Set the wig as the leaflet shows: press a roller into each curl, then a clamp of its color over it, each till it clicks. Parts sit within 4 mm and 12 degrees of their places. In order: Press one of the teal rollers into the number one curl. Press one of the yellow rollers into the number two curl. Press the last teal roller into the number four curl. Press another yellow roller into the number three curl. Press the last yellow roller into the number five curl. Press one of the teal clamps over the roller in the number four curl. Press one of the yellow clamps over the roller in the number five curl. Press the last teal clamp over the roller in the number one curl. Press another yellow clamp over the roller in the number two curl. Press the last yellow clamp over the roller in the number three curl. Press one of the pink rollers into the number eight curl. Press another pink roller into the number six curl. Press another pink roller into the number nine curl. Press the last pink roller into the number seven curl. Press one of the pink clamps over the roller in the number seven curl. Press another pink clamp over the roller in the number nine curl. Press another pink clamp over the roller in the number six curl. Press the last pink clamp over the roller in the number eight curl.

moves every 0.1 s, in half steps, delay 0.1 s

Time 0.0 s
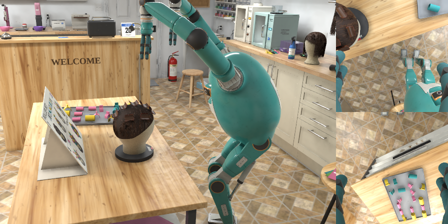C519 R506568750500600499490499400126t500425646i512574647m488574647e534539813 L474573669500600500510500599126t500575645i512426647m488426647e529550634

hold
R501492499e486508499 L503492500
R506476497501500501500e466514496 L504474499500500503500e510474502
R507458499500500503500e468502492 L506454500e513458502
R506446500500500503500e490476493 L506442500e508452506
R506442500e510456490 L506440500501500501500e505452509
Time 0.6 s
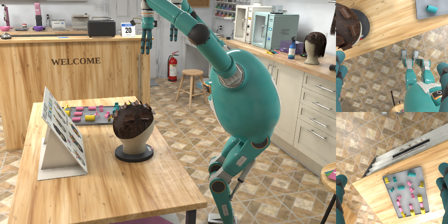C519 R508559750498600499490499400126t500425646i512574647m488574647e529538812 L475563669499600500510500599126t500575645i512426647m488426647e531542635

R504450499e516456491 L503450500e507456507
R501460499500500500500e516460494 L501460499e507460507
R496468501e514464495 L496470498499500499500e504464510
R491480502500500497500e517468498 L490484501e504464513
R486500502499500496500e510484499 L489504502499500496500e500480511
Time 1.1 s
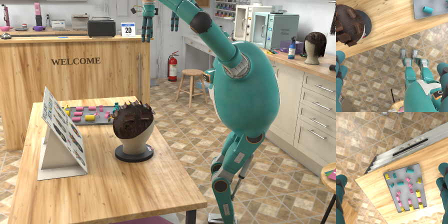C519 R508548750498600499490499400126t500425646i512574647m488574647e534527810 L475553669499600500510500599126t500575645i512426647m488426647e533531638

R487510501 L490512501
R493510501
hold
hold
hold
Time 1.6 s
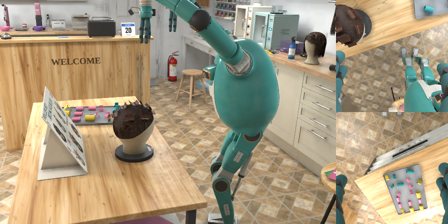C519 R506550750500600499490499400126t500425646i512574647m488574647e534527810 L474554669501600500510500599126t500575645i512426647m488426647e532530639

B501500505
B503500513
B504501524
B506502534
B508502543
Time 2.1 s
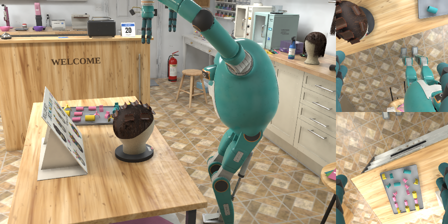C519 R504549744500600499497499400126t500425646i512574647m488574647e527527806 L477554661501600499504501600126t500575645i512426647m488426647e537530634

B510502552
B511502559
B513502566
B514503571
B514504576
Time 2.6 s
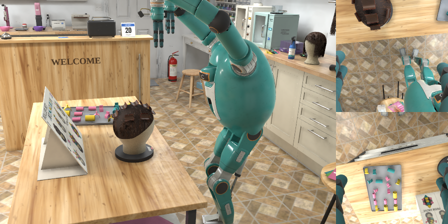C519 R498549722500600499520499402126t500425646i512574647m488574647e507527787 L491554634501600500481500598126t500575645i512426647m488426647e555530622

B514504578
B515503580
B515503580
B515504578
B514504576
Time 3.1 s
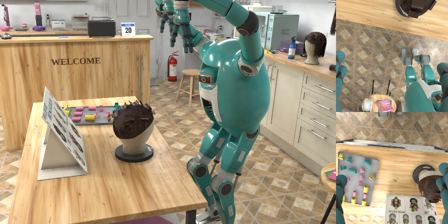C519 R499549691500600499548499412126t500425646i512574647m488574647e488527756 L518554606501600500452500588126t500575645i512426647m488426647e583530613

B513503572
B513503568
R500498503500500500500 B512502561
B510502553
R500500500 B508502545
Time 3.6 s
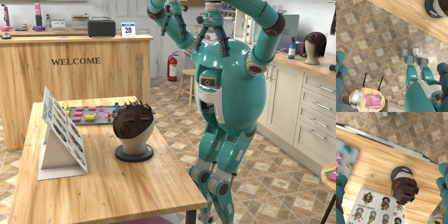C519 R506549667501600499568499427126t500425646i512574647m488574647e480527727 L545554589501600500433500574126t500575645i512426647m488426647e607530612

B506501536
B505501526
R500500503 B503501516
hold
hold
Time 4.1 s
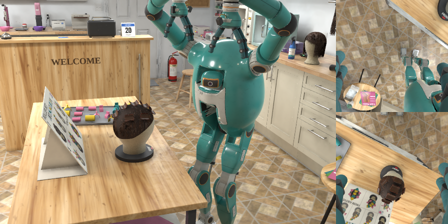C519 R510549659501600499574499433126t500425646i512574647m488574647e479527717 L556554584501600500426500568126t500575645i512426647m488426647e615530613

hold
hold
hold
hold
hold
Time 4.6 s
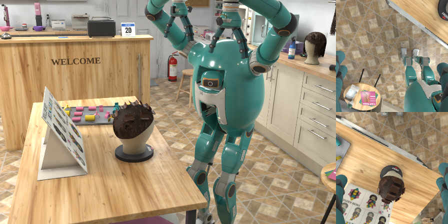C519 R510549659501600499574499432126t500425646i512574647m488574647e479527717 L555554585501600500427500568126t500575645i512426647m488426647e615530613

R500502497497500500500
R498504491494502500500
R494506484492504500500
R492510477489504500500
R491512470484504501500
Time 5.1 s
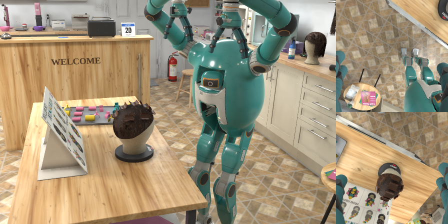C519 R509551656501600493572495431126t500425646i512574647m488574647e477528717 L556554585501600500427500568126t500575645i512426647m488426647e615530613

R490512466482506501500
R487514460479506501500
R485514454474506502500
R481512447470506500500
R481510444467504500500e483510511
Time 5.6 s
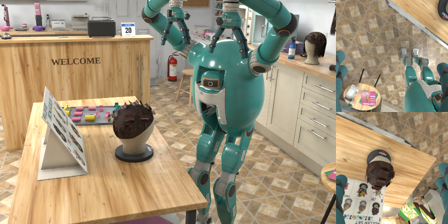C519 R505554644499596472568480430126t500425646i512574647m488574647e474532718 L556554585501600500427500568126t500575645i512426647m488426647e615530613

R480508440466504501500e481512515
R478504438462502503500e480514513
R478502438459500503500
R481492438456498503500
R483490440456496503500
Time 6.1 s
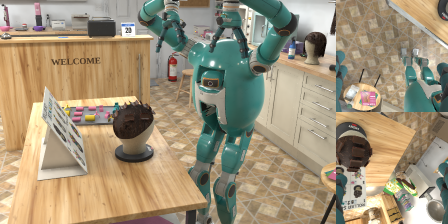C519 R499554626497580440568458440126t500425646i512574647m488574647e468536721 L556554585501600500427500568126t500575645i512426647m488426647e615530613

R488484443453492502500e474522519
R495480450452488504500e474520524
R502474458450484505500e474524522
R510468466449480506500e475524523
R519470477450476505500e475526523
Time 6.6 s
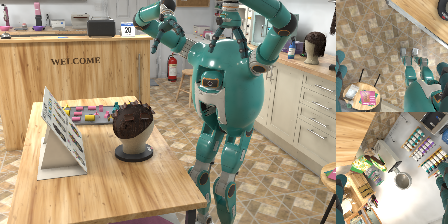C519 R499547612504546411576441472126t500425646i512574647m488574647e461542726 L556554585501600500427500568126t500575645i512426647m488426647e615530613

R529468490452472507500e477526522
R531470498453470508500e476526525
R522466504452474509500e481518526
R502470509457478510500e485510531
R472482517464484514500e481514539
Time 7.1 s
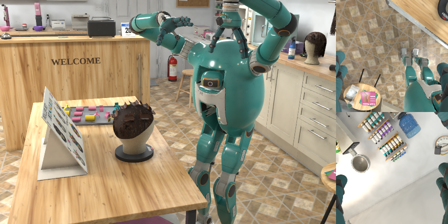C519 R505538612524507403582445516126t500425646i512574647m488574647e456547733 L556554585501600500427500568126t500575645i512426647m488426647e615530613

R442490526470490517500e478518550
R425512534477492522500e477524557
R423528541483490526500
R429544547492488529500
R434562550499488531500e488520563
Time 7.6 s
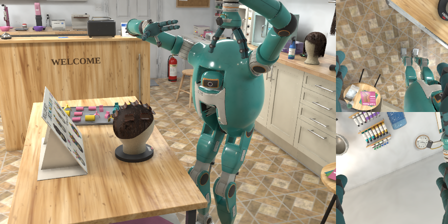C519 R487542622534494406589468534126t500425646i512574647m488574647e451552749 L555554585501600500427500568126t500575645i512426647m488426647e615530613

R437578556507490531500e489524562
R435600563516490532500e495518565
R436612570523490531500e499514564
R436616575529492531500e502512558
R432630582537494528500e503514557
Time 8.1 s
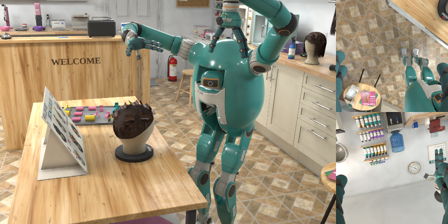C519 R470569639540520410592489538126t500425646i512574647m488574647e449557766 L556554585501600500427500568126t500575645i512426647m488426647e615530613

R430628592541496527500e508510558
R428626602544498524500e511506556
R426628612547502524500e512506549
R428620616550504522500e512506549
R429610623550506519500
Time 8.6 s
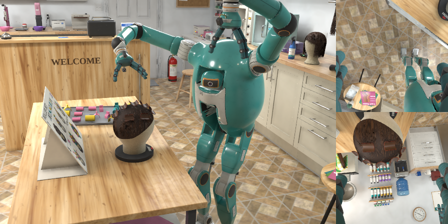C519 R450604668531562428593495535126t500425646i512574647m488574647e452560781 L556554585501600500427500568126t500575645i512426647m488426647e615530613

R430604627549508517500
R436588628547510516500
R441578628546512515500
R445568627546514515500
R453556620542514513500
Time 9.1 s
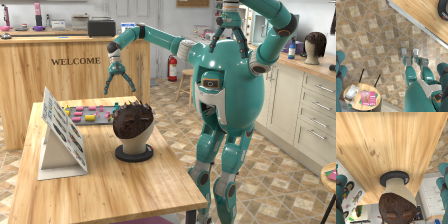C519 R433629703514590459597495523126t500425646i512574647m488574647e457561792 L556554585501600500427500568126t500575645i512426647m488426647e615530613

R460546613539512510500
R466536605535512508500
R471528595532512508500
R475522585528510510500
R482516571522508507500
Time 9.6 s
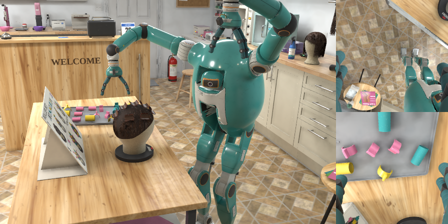C519 R423639732503599488599498510126t500425646i512574647m488574647e461562799 L556554585501600500427500568126t500575645i512426647m488426647e615531613

R486510559518506505500
R490508545515506505500
R493504531511504503500
R495502515506502500500
hold
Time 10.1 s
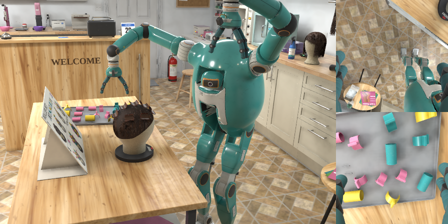C519 R421641743500600499600500505126t500425646i512574647m488574647e462562801 L556554585501600500427500568126t500575645i512426647m488426647e615530613

hold
Rt500501500i500499500m500499500
R500502500t500509500i500491500m500491500
R500506500t500512500i500488500m500488500
R501510501t500511500i500489500m500489500
R500512503t500508499i500490499m500490499
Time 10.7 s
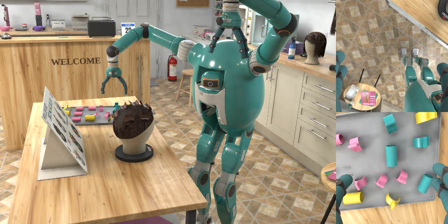C519 R421642743500600500600500506109t500436646i512562647m488562647e462562801 L556554585501600500427500568126t500575645i512426647m488426647e615530613

R499512501t500506500i500489500m500489500
R499514501t500506500i500489500m500489500
R499516501t500506500i500488500m500488500
R500516503t500507500i500489500m500489500
R500518503501500501500t500508500i500489500m500489500
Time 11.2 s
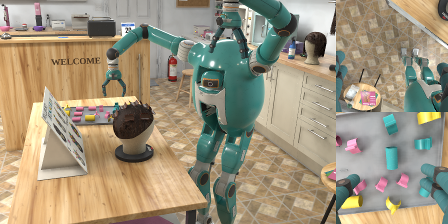C519 R420646744500600500600500505082t500446646i512545647m488545647e461562800 L556554585501600500427500568126t500575645i512426647m488426647e615530613

R500520503t500509500i500495500m500495500
R499522501t500509500i500495500m500495500
R499522501t500509500
R500522503t500497500i500499500m500499500
R500522503t500507499i500491499m500491499
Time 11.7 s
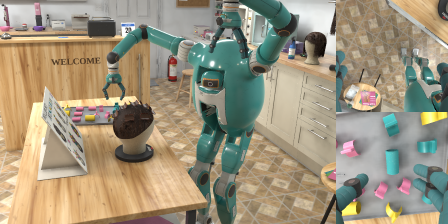C519 R420652744500600500600500505064t500457646i512538647m488538647e460563799 L556554585501600500427500568126t500575645i512426647m488426647e615530613

R499520501t500503500i500499500m500499500
R499518501
R499516501t500502500
R501516501
R500514500
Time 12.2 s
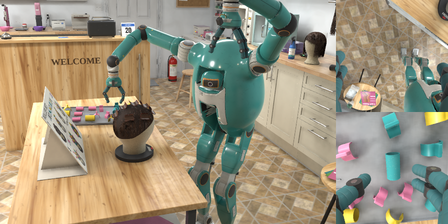C519 R420657745500600500600500505059t500461646i512537647m488537647e459564798 L556554585501600500427500568126t500575645i512426647m488426647e615530613

R500512500
R500512503
R500510503
R500508500
R499506499
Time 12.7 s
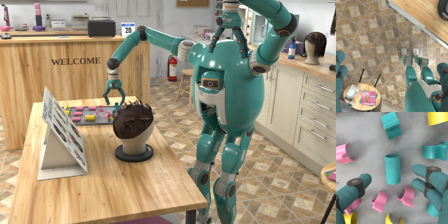C519 R420660745500600500600500505058t500462645i512537647m488537647e458565797 L556554585501600500427500568126t500575645i512426647m488426647e615530613

hold
hold
hold
R501510499t500505500i500495500m500495500
R503522497
R504528496t500505500i500495500m500495500
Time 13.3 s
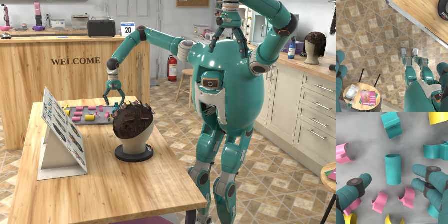C519 R420662745500600500600500505054t500464646i512535647m488535647e458566796 L556554585501600500427500568126t500575645i512426647m488426647e615530613

R503528497t500505500i500495500m500495500
R501526499t500505500i500495500m500495500
R501524499t500505500i500495500m500495500
R500518500t500505500i500494500m500494500
R500512500t500505500i500494500m500494500
